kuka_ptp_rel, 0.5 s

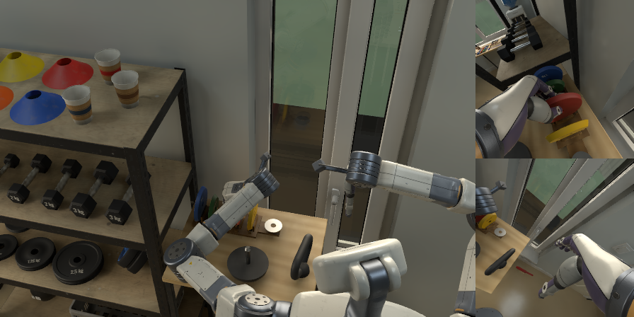R joints 118 11 -73 100 -97 106 -94, 451 51 390, 0 0 -100, 100 0 0, 96, tips 15 -12 123, 21 106 124, 4 106 125, -13 107 122, -28 104 102. L joints 58 48 -48 96 26 -110 117, 620 407 124, 34 0 -94, -2 -100 0, 6, tips 15 -36 125, 20 -56 126, 4 -56 124, -12 -56 122, -28 -55 109. Torso joints 629. Base. Camera -564 80 1408, 72 20 -67, 24 -97 -3

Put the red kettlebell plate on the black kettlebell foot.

R: PTP_REL {A1 -0.04, A2 -0.10, A3 -0.08, A4 -0.12, A5 -0.07, A6 -0.05, A7 -0.04}
L: PTP_REL {A1 2.71, A2 -0.35, A3 1.20, A4 0.04, A5 0.60, A6 -2.76, A7 -2.24}
L: GRIP(0.0)
L: SET_index({index_x -0.1, index_y 0.8, index_z -1.7})
